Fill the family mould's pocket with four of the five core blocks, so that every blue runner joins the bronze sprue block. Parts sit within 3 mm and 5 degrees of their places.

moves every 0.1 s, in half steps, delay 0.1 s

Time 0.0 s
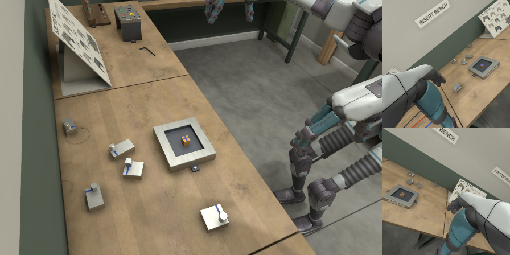C546 R539592473499600500402499482119t521486652i530630654m506630655e594588578 L577595335500600499598500518119t522514652i530370654m506370654e673596268

hold
B504499500
B514496500
B528491500
B542487500
B553483500
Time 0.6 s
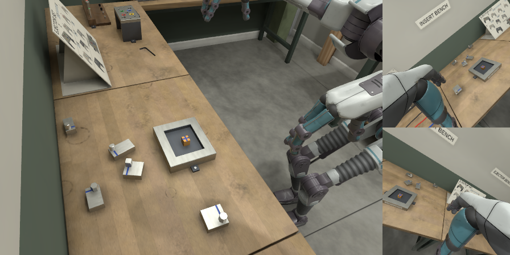C546 R534590473498600500402498482119t521486652i530630654m506630655e589587579 L571594335499600499598501518119t522514652i530370654m506370654e668596268

B559481500
B561481501
B558482501
B552484500
B543487500
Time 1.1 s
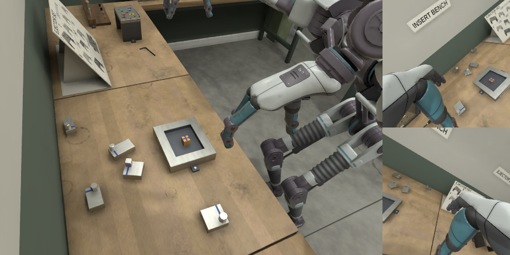C546 R501592477499600500402499482119t521486652i530630654m506630655e559588582 L538595339500600499598500519119t522514652i530370654m506370654e637596272

B531490500
B516495500
hold
hold
hold
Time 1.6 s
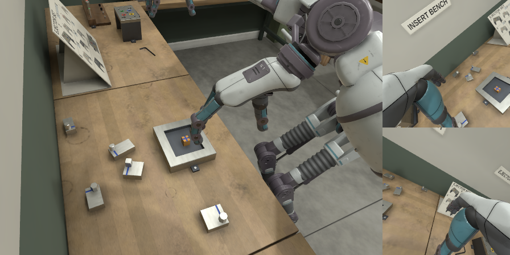C546 R489592479500600500402499482119t521486652i530630654m506630655e544588584 L527595341500600499598500518119t522514652i530370654m506370654e623596273

hold
hold
hold
hold
hold
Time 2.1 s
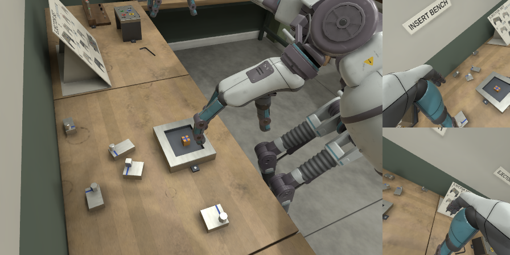C546 R489592478499600500402499482119t521486652i530630654m506630655e545588584 L527595341500600499598500519119t522514652i530370654m506370654e623596273

hold
hold
hold
Li501500500
Li502500500m501500500
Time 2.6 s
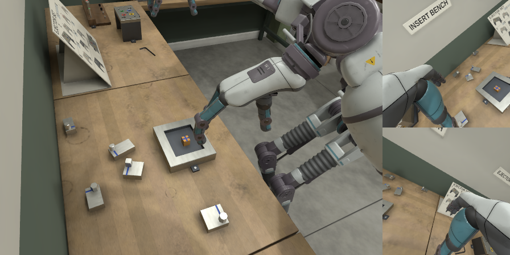C546 R490592478499600500402499482119t521486652i530630654m506630655e545588584 L528595341500600499598500519119t522514652i530370654m506370654e623596273

Li503500500m502500500
Lm503500500
hold
hold
hold
hold
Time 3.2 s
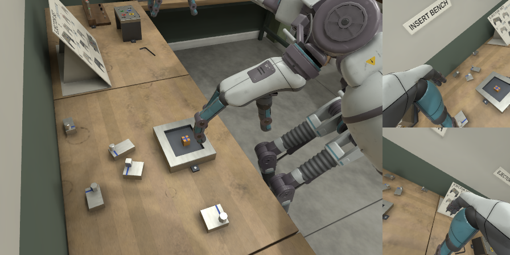C546 R490592478499600500402499482119t521486652i530630654m506630655e545588584 L528595341500600499598500519119t522514652i533371654m509370654e623596273

L494502503500502500500t500498501i501505501m500502500
L483508510500506500500t500495501i501508501m500506500
L456522525498514500500t500492501i500510500m500509500
L428536539496522499500t500490501i500510500m500510500
L400550555496528499500t500489501i500510500m500510500
L384556566496534501500i500505500m500510500
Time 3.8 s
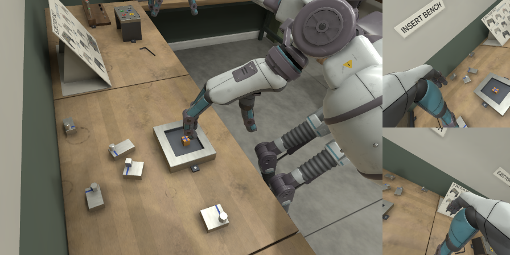C546 R490591478499600500402499482119t521486652i530630654m506630655e545587584 L520599345500600498600500509105t522506653i533383655m509379654e615599275

L378560569496536501500i500505500m500505500e398534539
L378560569496536503500t500498498i500504500m500505500e403530544
L380558569497536504500t500494499m500504500e405532550
L380558569497536504500t500499500i500502500m500502500e408534555
L378562569497538504500t500490500i500506500m500507499e410532559
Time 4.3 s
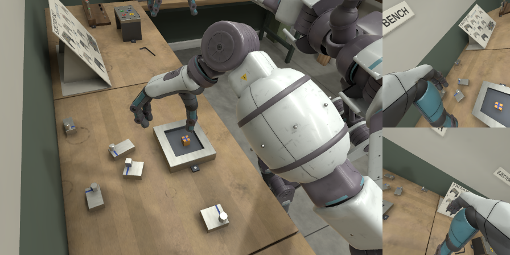C546 R490591478499600500402499482119t521486652i530630654m506630655e545587584 L489613361499600495598500479084t522495653i534392655m509390654e589607286

L376560568495538505500t500498500i500501500m500501500
L378560567495536505500t500494500i500502500m500503500
L378558567497536506500t500502500i500497500m500498501
L378558567497536506500
L378558569497536508500
